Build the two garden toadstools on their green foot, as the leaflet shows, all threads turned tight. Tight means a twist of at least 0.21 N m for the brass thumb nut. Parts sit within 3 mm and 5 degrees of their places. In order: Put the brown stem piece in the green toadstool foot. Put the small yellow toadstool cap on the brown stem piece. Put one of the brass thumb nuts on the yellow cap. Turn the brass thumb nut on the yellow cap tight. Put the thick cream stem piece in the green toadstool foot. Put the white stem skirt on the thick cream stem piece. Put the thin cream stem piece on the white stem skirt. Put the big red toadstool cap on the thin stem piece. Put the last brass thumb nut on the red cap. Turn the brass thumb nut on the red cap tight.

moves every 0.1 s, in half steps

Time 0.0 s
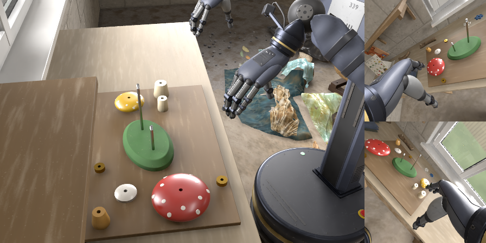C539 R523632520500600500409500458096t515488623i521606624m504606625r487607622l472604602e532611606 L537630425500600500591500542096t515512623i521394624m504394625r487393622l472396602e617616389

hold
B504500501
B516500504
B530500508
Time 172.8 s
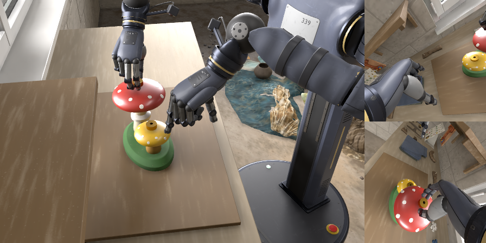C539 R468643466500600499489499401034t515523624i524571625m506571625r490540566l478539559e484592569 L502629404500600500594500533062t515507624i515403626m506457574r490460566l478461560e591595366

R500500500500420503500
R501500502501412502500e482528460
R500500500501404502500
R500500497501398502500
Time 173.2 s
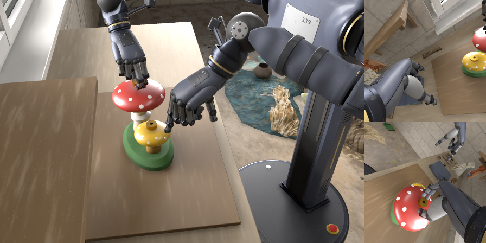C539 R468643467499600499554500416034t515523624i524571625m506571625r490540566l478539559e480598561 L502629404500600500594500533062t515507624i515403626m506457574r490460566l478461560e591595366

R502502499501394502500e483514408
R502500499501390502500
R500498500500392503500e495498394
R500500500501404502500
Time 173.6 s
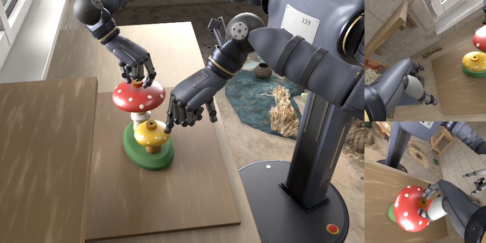C539 R468643466500600497598500480034t515523624i524571625m506571625r490540566l478539559e478600540 L502629404500600500594500533062t515507624i515403626m506457574r490460566l478461560e591595366

R500500500503422503500t500504500i500496500m500496500
R500502500503456503500t500505500i500495500m500495500
R498500501501488502500i500495500m500495500
R500500503501506502500i500498500m500499500
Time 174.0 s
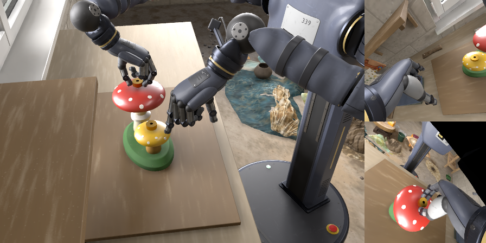C539 R468643466500600498600500506026t514526624i524567626m506567625r490540566l478539559e478600530 L502629404500600500594500533062t515507624i515403626m506457574r490460566l478461560e591595366

R500500503501518502500t502514496i499493498m500495498r500500498l501501499
R498500501500540500500t503525491i498488496m499490495r500500497l501500497e497496537
R500500500499566498500t504525491m499489495r500500497l501500497
R501500502499588498500t504523492i498487496r500500497
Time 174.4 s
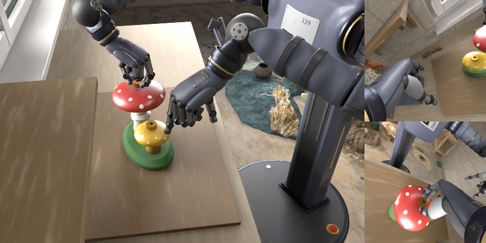C539 R467643466499600499595500469021t514529623i523566625m505564624r490540563l479539557e478600538 L502629404500600500594500533062t515507624i515403626m506457574r490460566l478461560e591595366

R501500502499600498500t504522493m500491497r500500497l501500498e505496603 L501498502
R501498502499606498500t504521494r500500497l500500498
R503498500499606498500t504519495i499488497m501493498r500500497l500500498
R503500500499600498500t504517495i499490497m501494498r500501497l500501498e520480580
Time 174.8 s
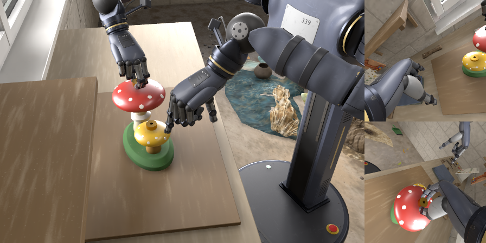C539 R467643466499600499545500411022t513528624i524565625m506564624r490540559l479539554e480599559 L502629404500600500594500533062t515507624i515403626m506457574r490460566l478461560e591595366

R503500500497594500500t504514496i499492498m500495499l500501498e524458566
R502500499497586500500t504512497i499494498m500496499r500501498l500501498
R502498499499580498500t504510497m500497499
R502500499500576500500t504509498i499495499m500498499r499501499l500501499e514456514
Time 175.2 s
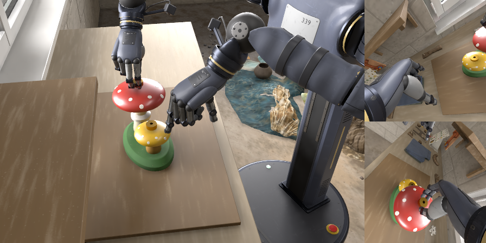C539 R467643467500600499483499401023t514528624i524566625m506565625r490541557l479541552e484591569 L502629404500600500594500533062t515507624i515403626m506457574r490460566l478461560e591595366

R502500499498574501500
R503498497500574500500t503512497i498493498m500496499r500501499l500501499e501478489
R503500497500574500500t503514497i498492498r500501499
R500500497500582500500r500502499
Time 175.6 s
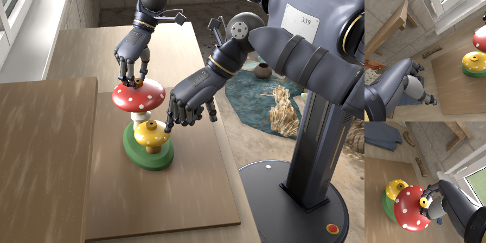C539 R468643467500600498433499426023t514528624i524566625m506565625r490542556l478542551e485585567 L502629404500600500594500533062t515507624i515403626m506457574r490460566l478461560e591595366

R500498497500592500500t505513497
R500498497500600500500
R499500496500606500500t504511497i499493498m500496499e493470401
R499500496501600502500t504510497m500497499
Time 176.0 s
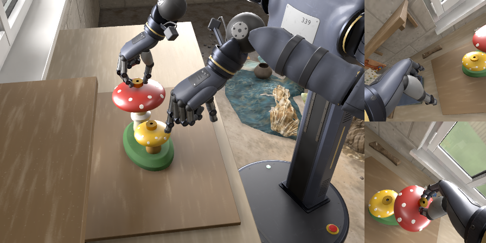C539 R468643467500600497400500492023t514527624i524566625m506565625r490543556l478542551e483580552 L502629404500600500594500533062t515507624i515403626m506457574r490460566l478461560e591595366

R499498496503586500500t504510498i499495499m500498499
R499498496503556500500t502505499i500498499m500499499
R497498497501522502500t500500501i500501500m500499500
R499498498501484502500t500499500i500502500m500501500
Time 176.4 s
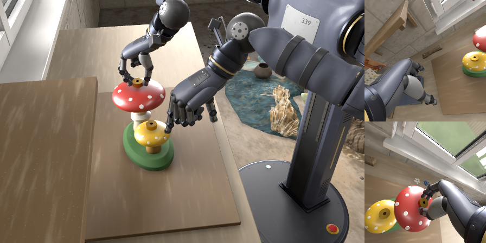C539 R468643466500600498403500523026t513526625i524566625m506566625r490543556l478542551e483578539 L502629404500600500594500533062t515507624i515403626m506457574r490460566l478461560e591595366

R499500498501448502500t500498500i500503500m500503500e500498547
R500500500501420502500t500497499i500504500m500504500
R500500503501402502500t500497500
R500500503500396503500t501498500i500502500m500502500r500498502l500499502e508524594
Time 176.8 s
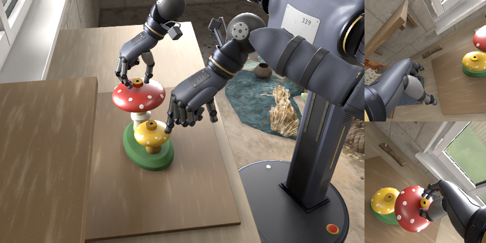C539 R468643466500600499408499462033t514523624i524570625m506570625r490543556l478542551e483581554 L502629404500600500594500533062t515507624i515403626m506457574r490460566l478461560e591595366

R498498501500400503500r500499503l500499503
R500498500501406502500m500501500r500498506l501498506e511518564
R499500498500416500500r500499504l500499504
R497498500498422501500l500500503
